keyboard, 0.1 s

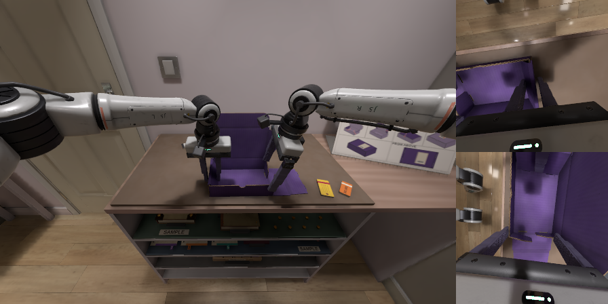R 143 362 385, -14 98 12, 5 -12 99, 121. L -56 393 392, 0 99 11, -100 1 -2, 33. Base. Camera 435, 0 58 81, 100 0 0

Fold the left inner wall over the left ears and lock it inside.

L> x33
